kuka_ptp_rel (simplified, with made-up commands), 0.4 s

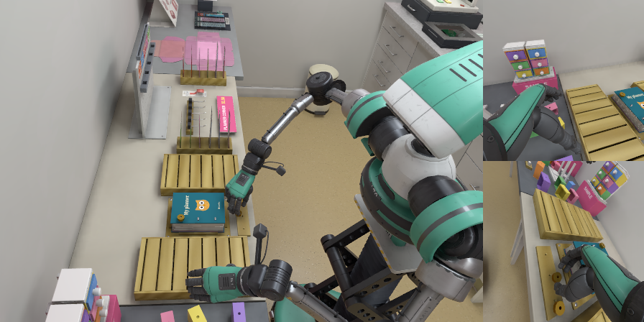R joints 47 78 -71 116 73 -34 -7, 412 -242 5, 0 -1 -100, 71 70 -1, 29, tips 15 25 124, 24 69 125, 6 69 125, -10 40 66, -21 39 59. L joints 31 24 -14 107 44 -77 37, 547 114 170, 0 -56 -83, -100 0 -1, 96, tips 15 12 123, 21 -106 124, 4 -106 125, -13 -107 122, -28 -104 102. Torso joints 301. Base. Camera 640 632 1001, -18 -73 -65, -98 16 9

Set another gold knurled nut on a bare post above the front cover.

R: PTP_REL {A1 -0.30, A2 -0.38, A3 -0.17, A4 -0.83, A5 0.21, A6 0.46, A7 -0.68}
L: PTP_REL {A1 0.03, A2 -0.01, A3 -0.02, A4 -0.06, A5 -0.01, A6 0.01, A7 -0.01}
